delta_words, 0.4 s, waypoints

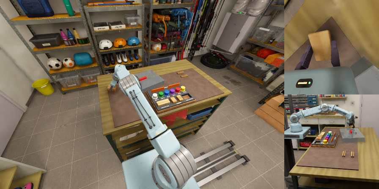R -270 623 743, -50 86 8, 15 -1 99, 49. Base. Camera 672, 0 71 70, 100 0 0

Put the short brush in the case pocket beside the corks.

R right 31 up 59 near 5 ccw 1 close 3 B500500500
